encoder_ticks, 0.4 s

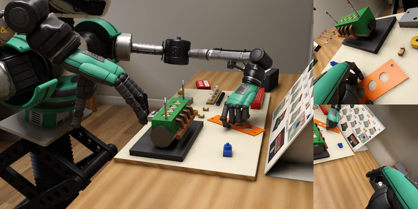R joints 122 93 -76 107 107 -83 -12, 458 -398 1027, 0 1 -100, 87 50 1, 96, tips 15 -12 123, 21 106 124, 4 106 125, -13 107 122, -28 104 102. L joints 95 23 -74 49 111 -94 -92, 610 113 813, 1 1 -100, 49 87 2, 32, tips 16 -15 108, 16 -79 109, 6 -44 72, -9 -40 65, -21 -39 58. Torso joints 141. Base. Camera 759 -907 1256, -35 87 -34, 93 36 -6
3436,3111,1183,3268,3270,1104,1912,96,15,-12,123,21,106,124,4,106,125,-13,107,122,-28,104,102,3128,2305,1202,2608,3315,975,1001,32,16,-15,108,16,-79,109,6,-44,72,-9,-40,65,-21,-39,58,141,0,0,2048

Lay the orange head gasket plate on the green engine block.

3436,3110,1183,3268,3270,1104,1912,96,15,-12,123,21,106,124,4,106,125,-13,107,122,-28,104,102,3190,2313,1197,2620,3349,941,1056,17,16,-23,107,17,-72,107,6,-44,67,-9,-40,60,-21,-39,54,141,0,0,2048
